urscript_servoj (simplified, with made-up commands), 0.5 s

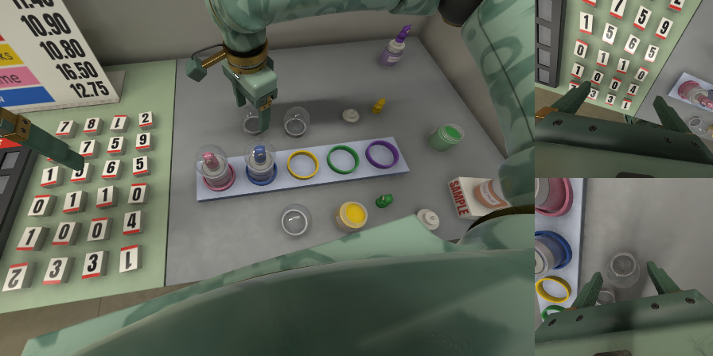R joints 110 25 -95 104 125 -103 1, 498 -73 850, 0 0 -100, 94 34 0, 78. L joints 105 63 -63 134 161 -139 127, 389 254 963, 1 0 -100, 1 -100 0, 110. Torso joints 185. Base. Camera 195 -17 1192, 38 -11 -92, -29 -96 0
right: servoj([1.9192, 0.4427, -1.6630, 1.8195, 2.1804, -1.8021, 0.0165])
right: rq_move(74)
left: servoj([1.8264, 1.0937, -1.1032, 2.3350, 2.8019, -2.4213, 2.2205])
left: rq_move(0)
set_torso([0.185])
set_base([0.000, 0.000, 0.0000])

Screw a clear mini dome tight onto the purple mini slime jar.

right: servoj([1.8758, 0.4423, -1.6720, 1.8184, 2.1225, -1.7769, 0.0077])
set_base([0.000, 0.000, -0.0003])
